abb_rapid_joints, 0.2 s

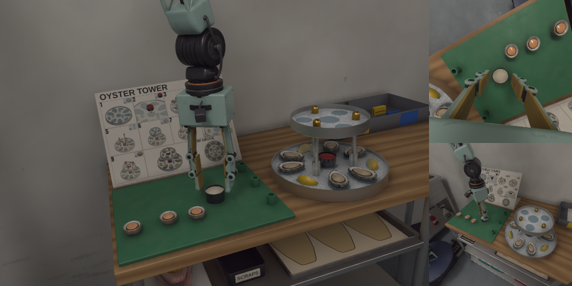R joints -34 47 115 0 19 158, 608 383 69, -1 -1 -100, -82 57 0, 68. Torso joints 222. Base. Camera 400 -397 505, 25 89 -38, 95 -31 -9
MoveAbsJ [-33.5,47.0,114.7,-0.3,18.8,158.4], vmax, fine, tool0;
g_MoveTo 67.8;
Set_torso [222.0];
Set_base [0.0,0.0,0.0];

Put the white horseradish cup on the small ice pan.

MoveAbsJ [-33.5,48.4,115.0,0.2,16.5,157.9], vmax, fine, tool0;
Set_base [0.1,0.1,0.0];
